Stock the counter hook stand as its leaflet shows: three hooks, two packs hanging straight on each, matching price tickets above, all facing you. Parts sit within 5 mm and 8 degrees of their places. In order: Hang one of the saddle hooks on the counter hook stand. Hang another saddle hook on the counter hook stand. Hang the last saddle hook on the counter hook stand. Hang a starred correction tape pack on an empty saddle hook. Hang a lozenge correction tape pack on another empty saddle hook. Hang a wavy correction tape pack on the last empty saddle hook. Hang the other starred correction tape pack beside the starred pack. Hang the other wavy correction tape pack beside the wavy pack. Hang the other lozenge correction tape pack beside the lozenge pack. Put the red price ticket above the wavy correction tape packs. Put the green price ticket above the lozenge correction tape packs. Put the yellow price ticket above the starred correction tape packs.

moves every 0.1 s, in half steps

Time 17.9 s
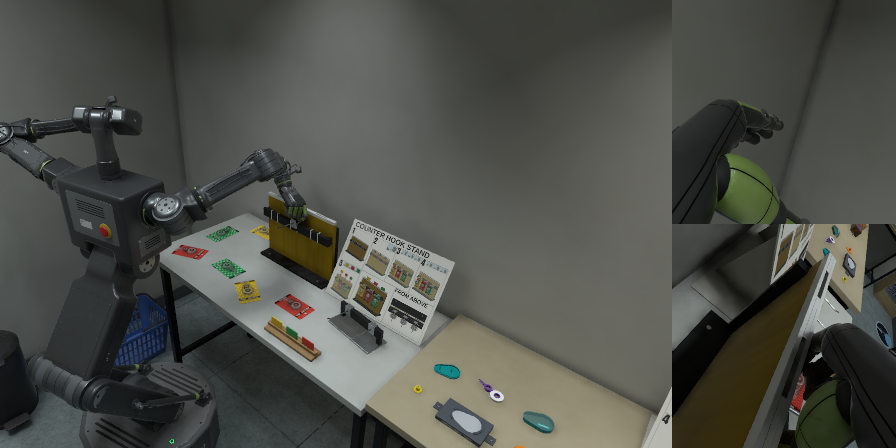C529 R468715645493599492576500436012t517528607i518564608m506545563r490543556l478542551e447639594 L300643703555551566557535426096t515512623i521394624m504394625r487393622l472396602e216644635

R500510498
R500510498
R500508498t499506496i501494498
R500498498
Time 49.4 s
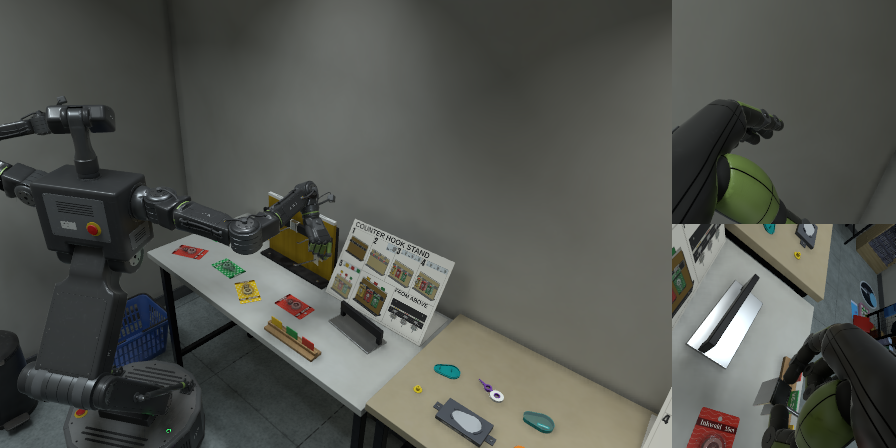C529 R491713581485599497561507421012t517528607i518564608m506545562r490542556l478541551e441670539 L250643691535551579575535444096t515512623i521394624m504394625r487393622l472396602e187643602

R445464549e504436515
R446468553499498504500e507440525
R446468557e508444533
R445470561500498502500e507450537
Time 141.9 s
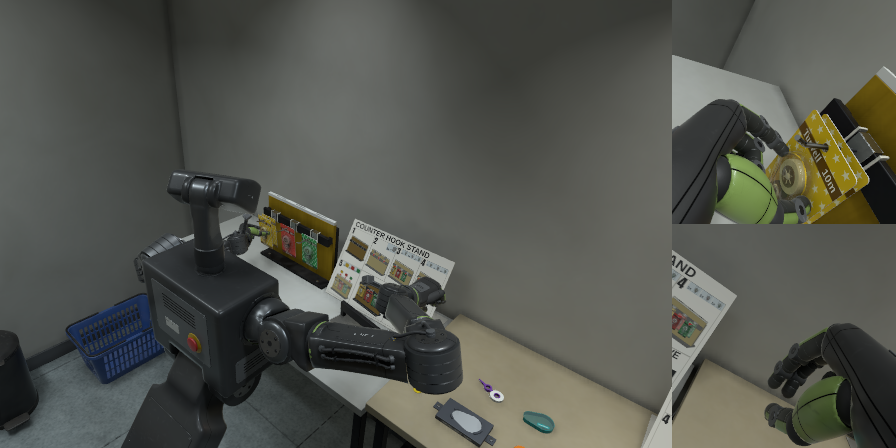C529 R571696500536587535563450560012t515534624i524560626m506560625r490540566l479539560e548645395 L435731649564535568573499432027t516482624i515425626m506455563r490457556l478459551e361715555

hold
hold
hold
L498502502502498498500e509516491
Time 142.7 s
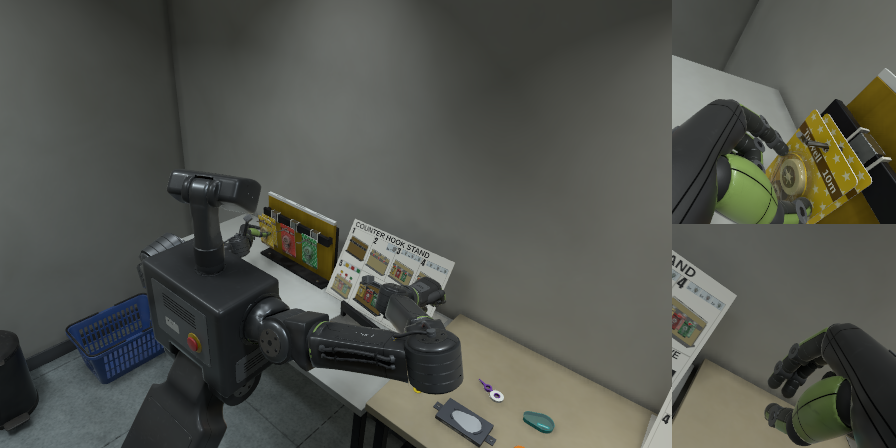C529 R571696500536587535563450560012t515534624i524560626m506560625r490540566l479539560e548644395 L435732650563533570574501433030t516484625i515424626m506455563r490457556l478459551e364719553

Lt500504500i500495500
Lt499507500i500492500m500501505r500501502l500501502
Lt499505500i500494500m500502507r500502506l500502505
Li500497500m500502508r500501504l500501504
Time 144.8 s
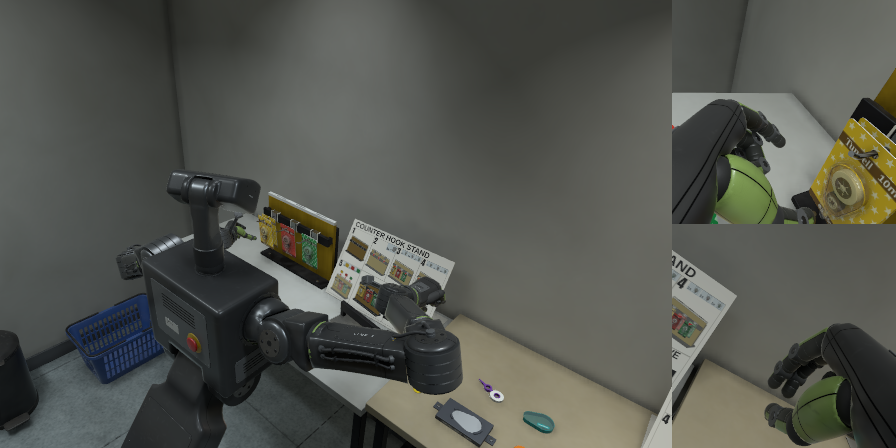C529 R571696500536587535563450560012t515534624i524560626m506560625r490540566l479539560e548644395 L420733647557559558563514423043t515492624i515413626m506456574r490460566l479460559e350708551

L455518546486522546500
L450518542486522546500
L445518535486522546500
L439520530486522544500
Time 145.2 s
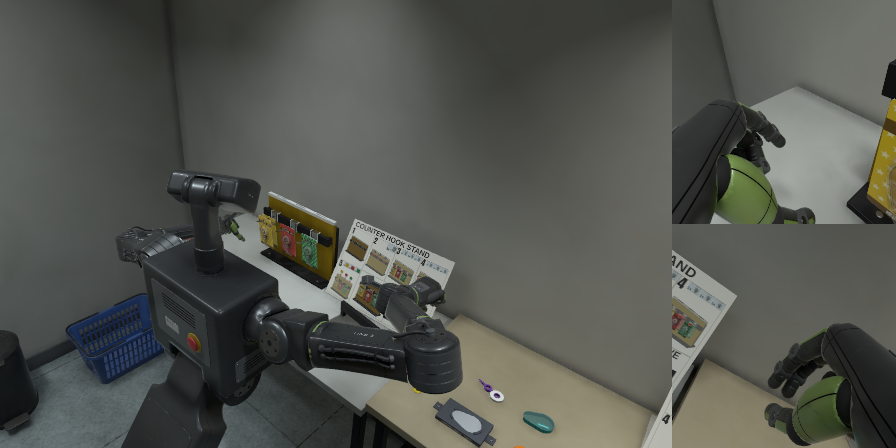C529 R571696500536587535563450560012t515534624i524560626m506560625r490540566l479539560e548644395 L408739656540582541542523412043t515493624i515413626m506456574r490460566l479460559e348696557

L436520524486522543500
L435520519486522543500
L431520515488522541500
L428518512488522541500
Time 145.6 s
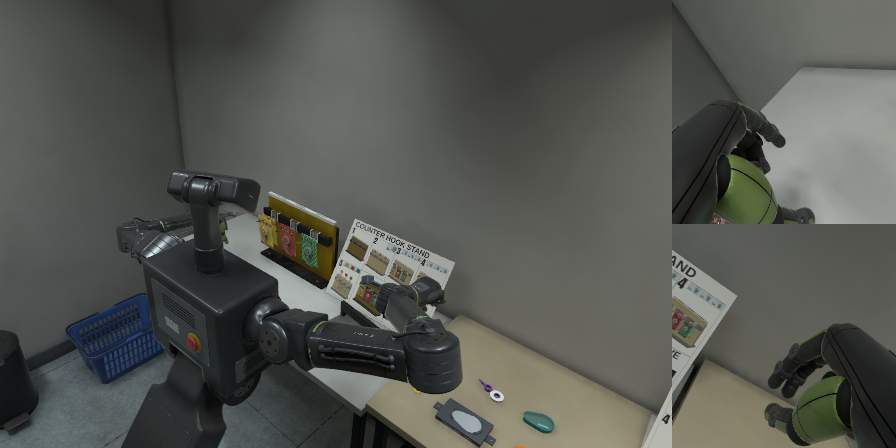C529 R571696500536587535563450560012t515534624i524560626m506560625r490540566l479539560e548644395 L393744661518595527518523405043t515493624i515413626m506456574r490460566l479460559e348691560

L424518508488522543500
L422518508488522543500
L420518507488522543500
L419518505488522543500
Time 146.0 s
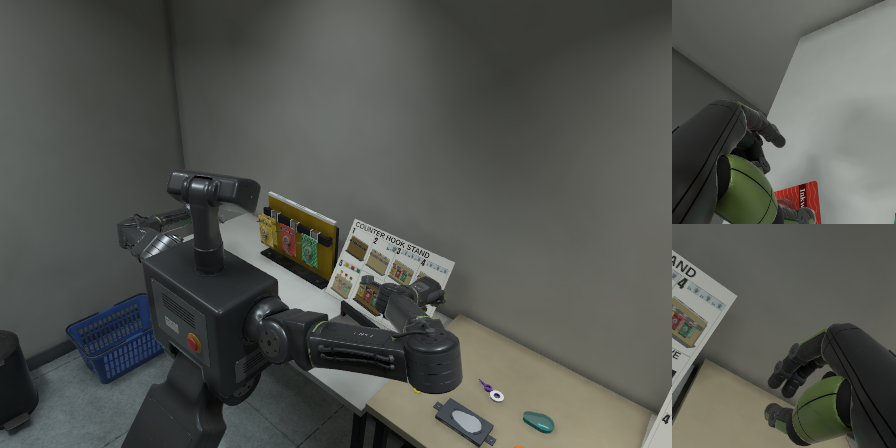C529 R571696500536587535563450560012t515534624i524560626m506560625r490540566l479539560e548644395 L374749662490598516495516401043t515493624i515413626m506456574r490460566l479460559e349689561

L421520503488524543500
L429524504488524541500
L449528503491520533500
L474528500495514524500
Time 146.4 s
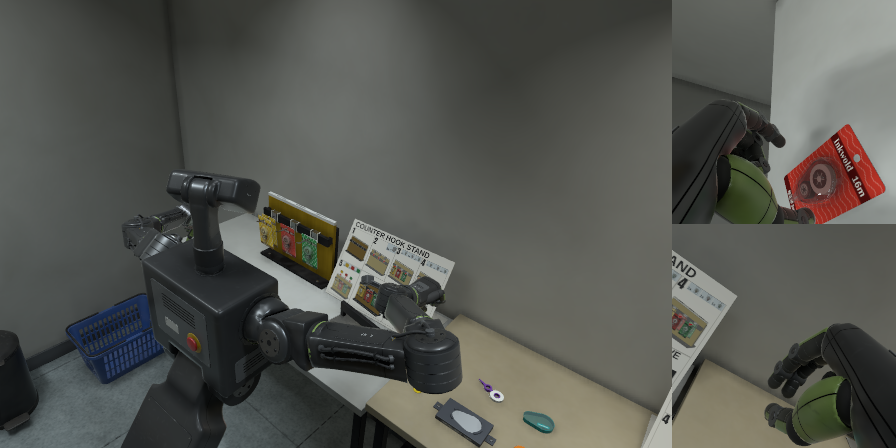C529 R571696500536587535563450560012t515534624i524560626m506560625r490540566l479539560e548644395 L358755663464593511476503403043t515493624i515413626m506456574r490460566l479460559e352690563

L490514501498508514500
hold
L498496498
hold
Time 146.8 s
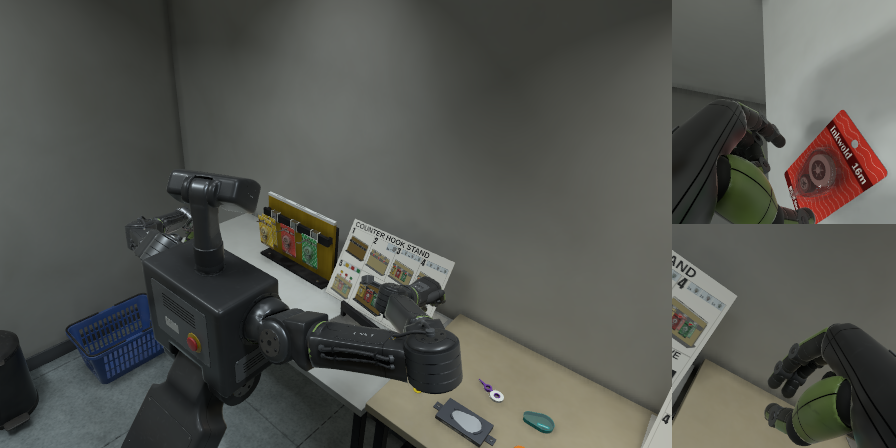C529 R571696500536587535563450560012t515534624i524560626m506560625r490540566l479539560e548644395 L356757664459591512472500404043t515493624i515413626m506456574r490460566l479460559e354692564

L500500498
L506512499
L510524499498500500500
L508528501
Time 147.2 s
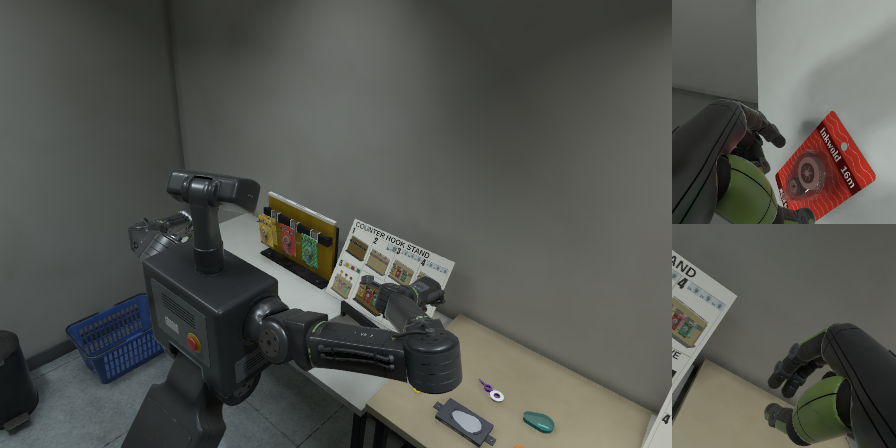C529 R571696500536587535563450560012t515534624i524560626m506560625r490540566l479539560e548644395 L357761664459591511472499404043t515493624i515413626m506456574r490460566l479460559e356693564

L502524500
L500522498
L501520496
L501512496
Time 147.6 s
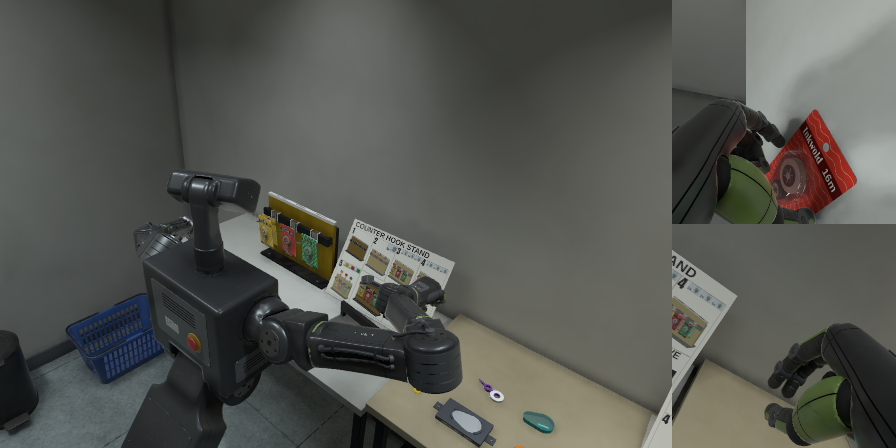C529 R571696500536587535563450560012t515534624i524560626m506560625r490540566l479539560e548644395 L358766664459591511472499404043t515493624i515413626m506456574r490460566l479460559e359697565

hold
hold
Lt500494500i500504500
Lt500488500i500510500
Li500510500
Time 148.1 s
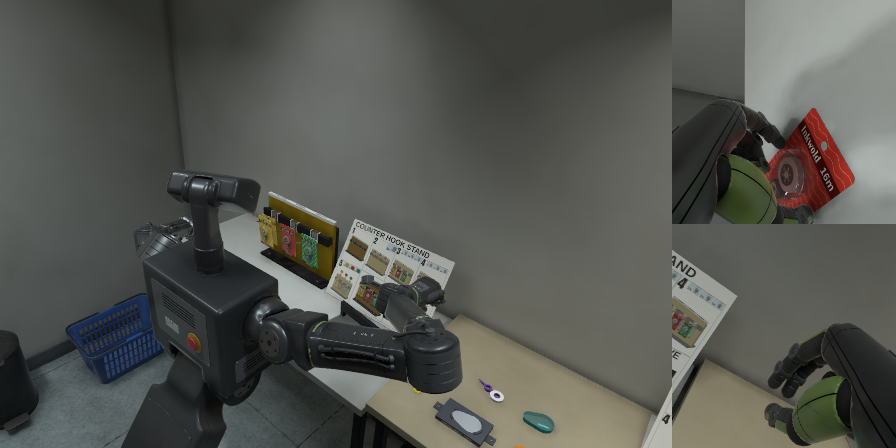C529 R571696500536587535563450560012t515534624i524560626m506560625r490540566l479539560e548644395 L358767664459591511472499404036t515488625i515417626m506456574r490460566l479460559e359697565

Lt500490500i500511500
Lt500503500i500509500
Lt500499499i500504499m500500499
Lt501492498i501508498m500500497r500500497l500500497
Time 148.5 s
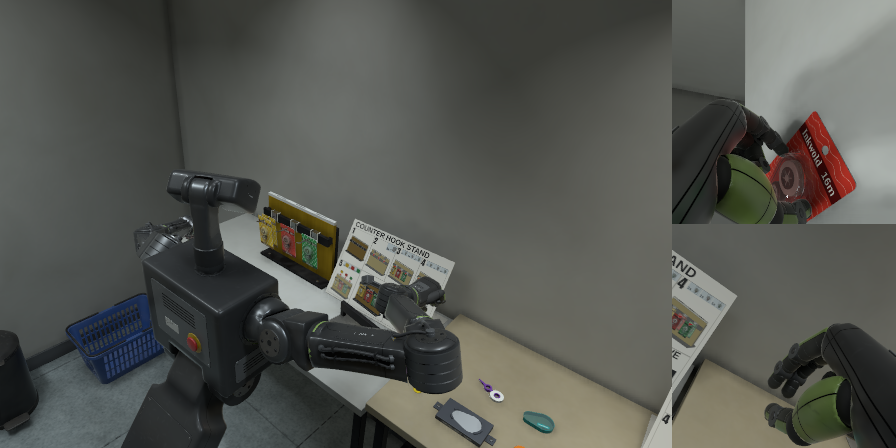C529 R571696500536587535563450560012t515534624i524560626m506560625r490540566l479539560e548644395 L358766664459591511472499404030t515486625i515425626m506456574r490460566l479460559e359697565

Lt501485498i501508498
Lt501487498m500500497r500500497
Lt501486498i501513498m500500497r500500497l501500498
Lm500500497l501499498
Lm500500497r500500497l501499498
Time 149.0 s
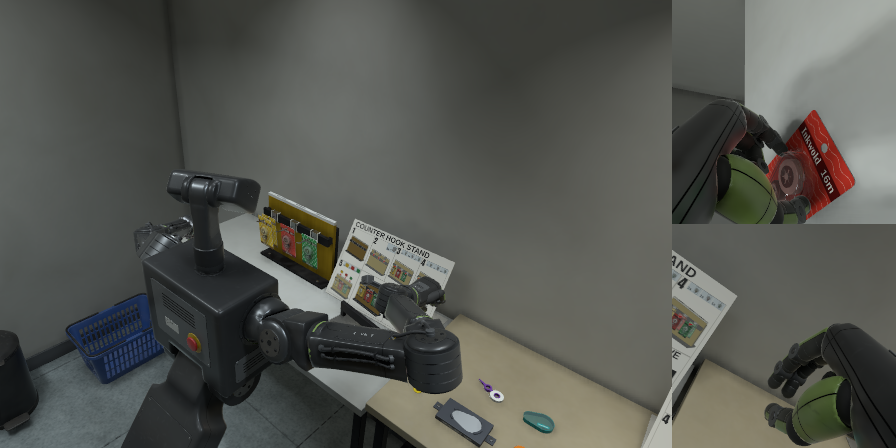C529 R571696500536587535563450560012t515534624i524560626m506560625r490540566l479539560e548644395 L358767664459591511472499404027t515482624i515425625m506456569r490460561l479460555e359697565

Lm500500497r500500497l500500498
hold
Lm500500497r500499497l500500498
L502496500
L502494500
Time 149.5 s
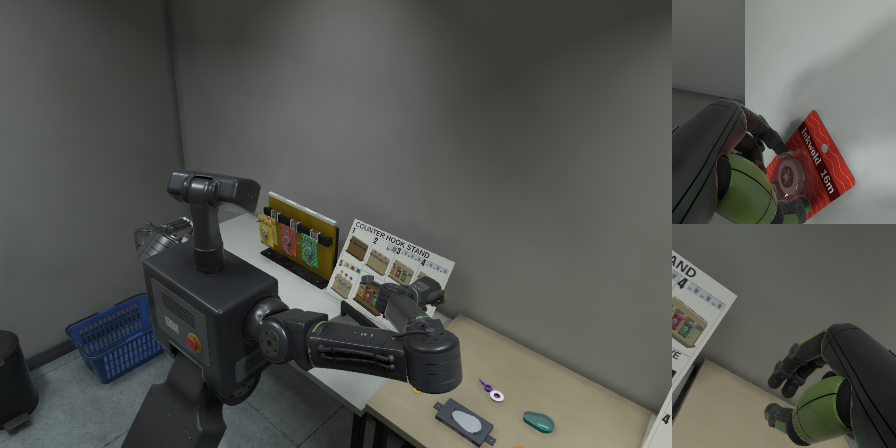C529 R571696500536587535563450560012t515534624i524560626m506560625r490540566l479539560e548644395 L358767664459591511472499404027t515482624i515425625m506456565r490459557l479460552e359697565

Lt500487498m500499498r500499499l500499499
hold
hold
L503474496500498500500r499498499l500499499
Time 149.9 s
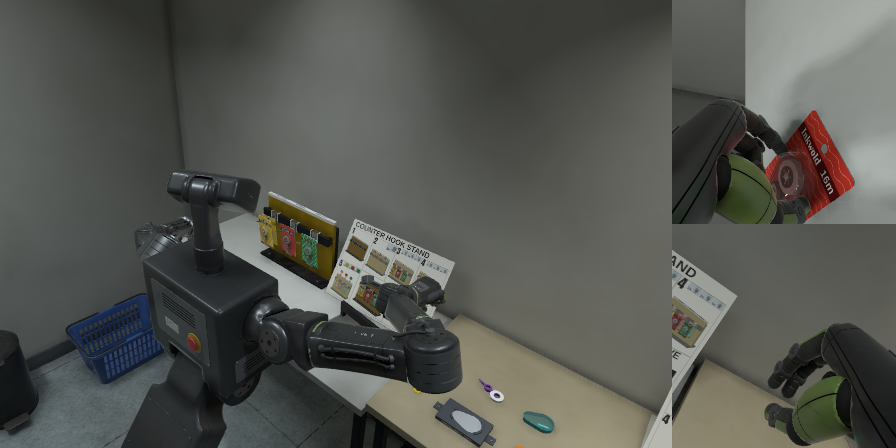C529 R571696500536587535563450560012t515534624i524560626m506560625r490540566l479539560e548644395 L358766664459591511473499404027t515482624i515425625m506455563r490459557l478459552e359697565

L509452495503494496500
L526442489506486489500
L549444482507478481500
L568450475507476477500e477476493
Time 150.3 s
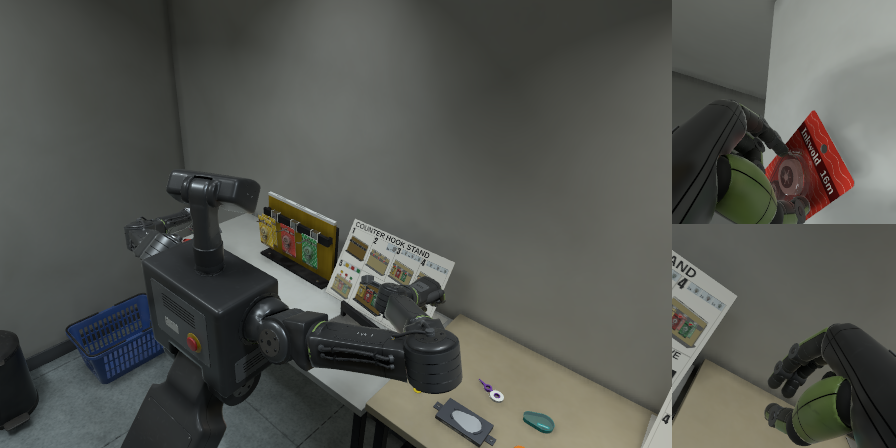C529 R571696500536587535563450560012t515534624i524560626m506560625r490540566l479539560e548644395 L366754662468594510485506401027t515482624i515425625m506455563r490457556l478458551e353692563

L579458468508476473500e480478495
L586464463510474471500
L587468457512474469500
L587470451513474467500
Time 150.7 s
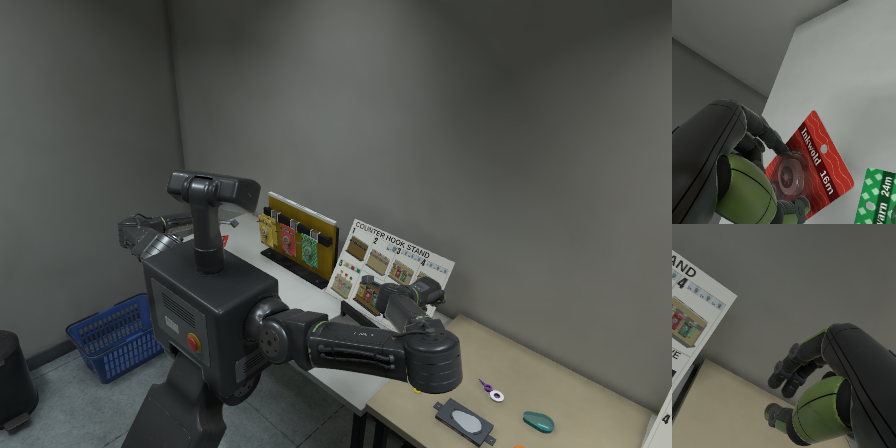C529 R571696500536587535563450560012t515534624i524560626m506560625r490540566l479539560e548644395 L386747654487598515506516401027t515482624i515425625m506455563r490457556l478458551e349689561

L586472449513474465500
L586472445513476465500
L585472441513476463500
L584472435513474461500
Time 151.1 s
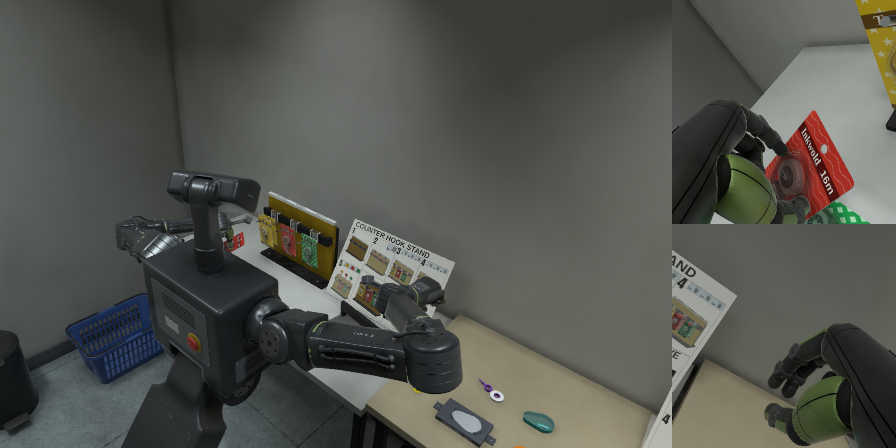C529 R571696500536587535563450560012t515534624i524560626m506560625r490540566l479539560e548644395 L406742642509596525530521407027t515482624i515425625m506455563r490457556l478458551e348689560

L584472429514472457500
L581470426516472456500e510524499
L577468426516474456500
L575468425516474456500
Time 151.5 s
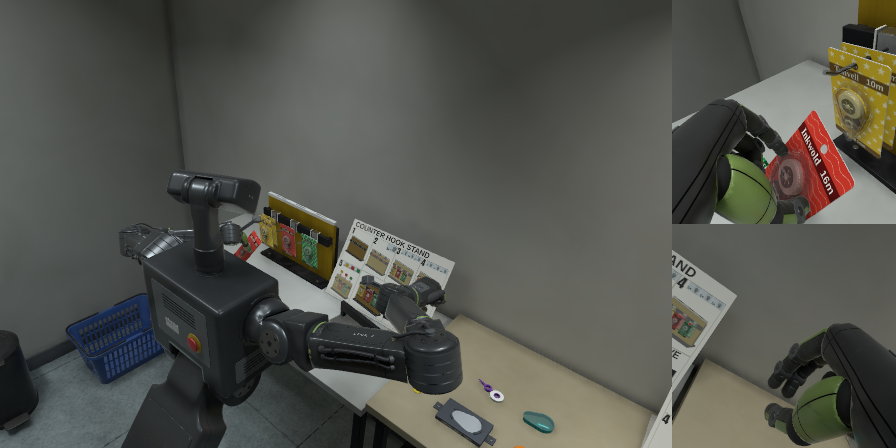C529 R571696500536587535563450560012t515534624i524560626m506560625r490540566l479539560e548645395 L424734626533585541555518419027t515482624i515425625m506455563r490457556l478458551e350695559

L570470431514474456500
L564472444514476454500
L556474459514480456500
L545482480511486465500
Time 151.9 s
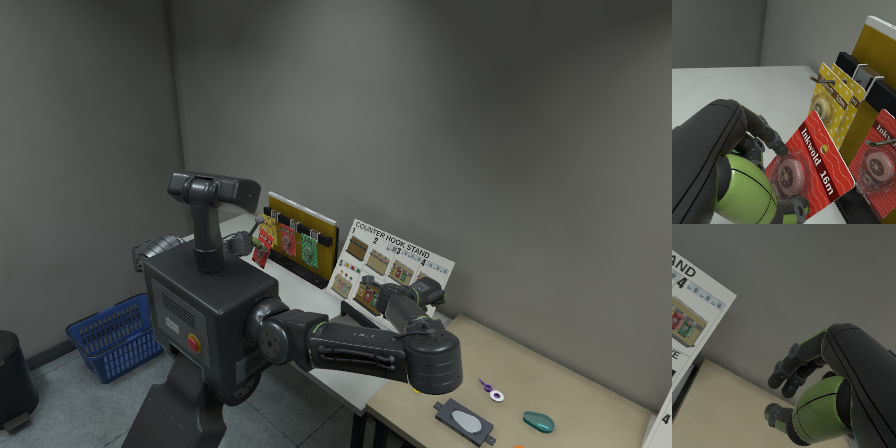C529 R571696500536587535563450560012t515534624i524560626m506560625r490540566l479539560e548645395 L439728616550565557572505431027t515482624i515425625m506455563r490457556l478458551e358708558

L533492498507490475500
L518496504504494484500
Le504498503
hold
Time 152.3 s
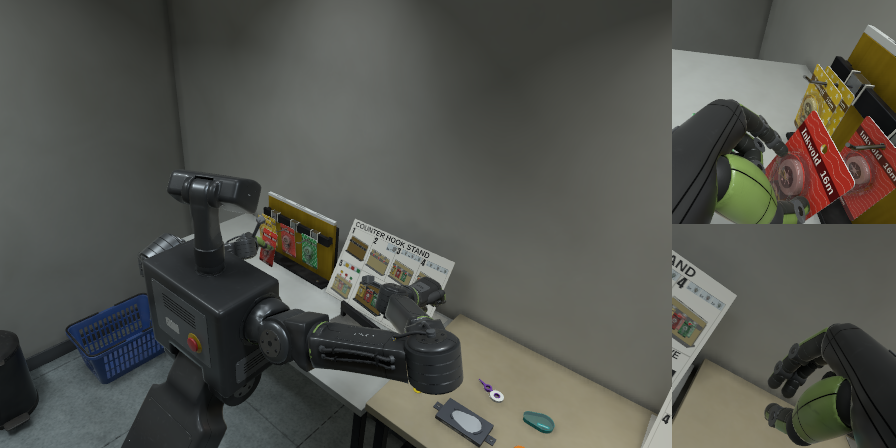C529 R571696500536587535563450560012t515534624i524560626m506560625r490540566l479539560e548644395 L442727617553559561575500434027t515482624i515425625m506455563r490457556l478458551e362713558

L498498500
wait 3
L498500500
hold
hold
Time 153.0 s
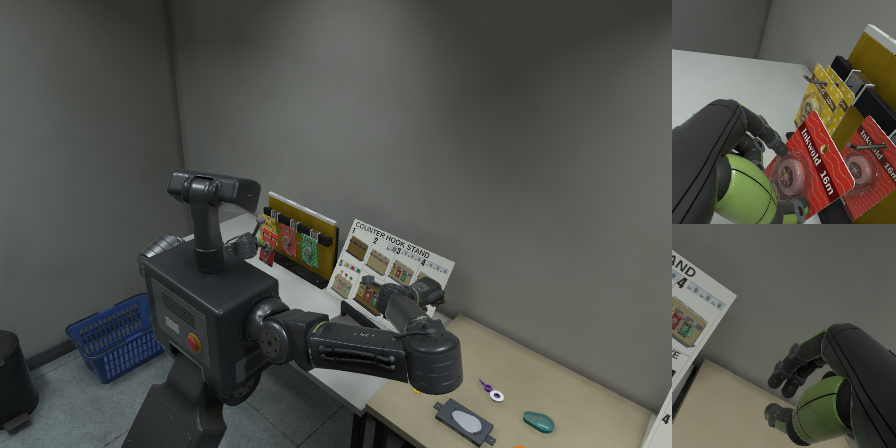C529 R571696500536587535563450560012t515534624i524560626m506560625r490540566l479539560e548644395 L442727617554559560575500433027t515482624i515425625m506455563r490457556l478458551e362712558

hold
L507492505500500498500
L514488512501498496500
L514490514
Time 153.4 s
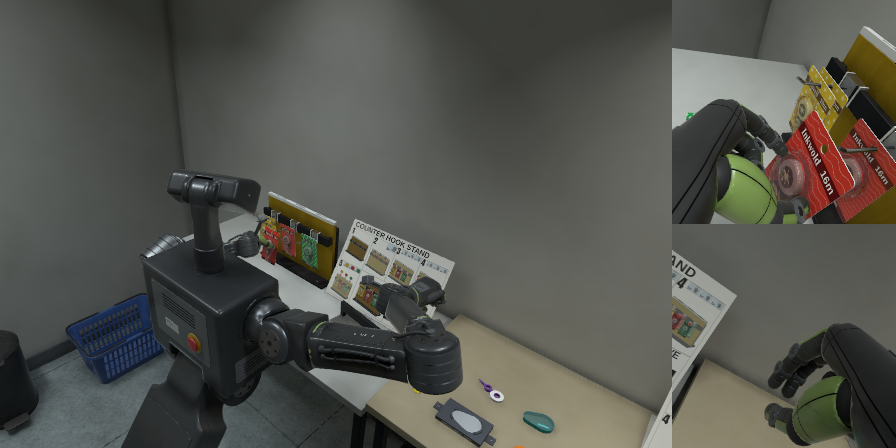C529 R571696500536587535563450560012t515534624i524560626m506560625r490540566l479539560e548644395 L445726619554558561575499434027t515482624i515425625m506455563r490457556l478458551e364713558

L511496512500500498500
L507500507
L503502505
L503502505
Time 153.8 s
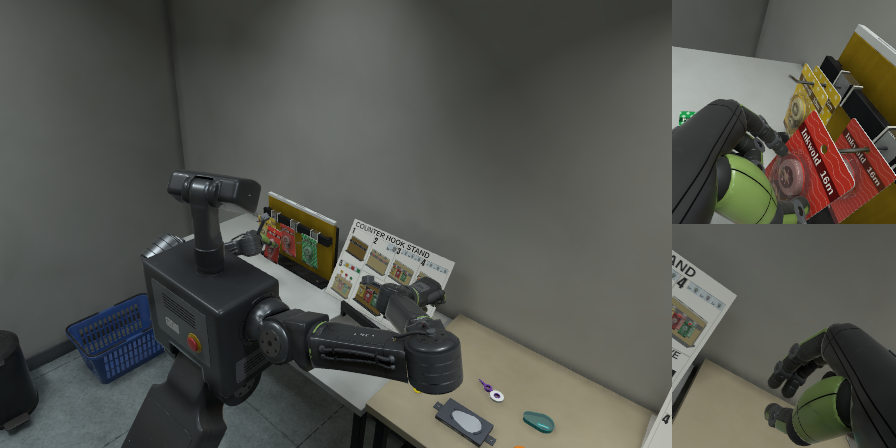C529 R571696500536587535563450560012t515534624i524560626m506560625r490540566l479539560e548644395 L446727621554558561575499434027t515482624i515425625m506455563r490457556l478458551e367714559

L503502505
L505504507
L505504507
hold
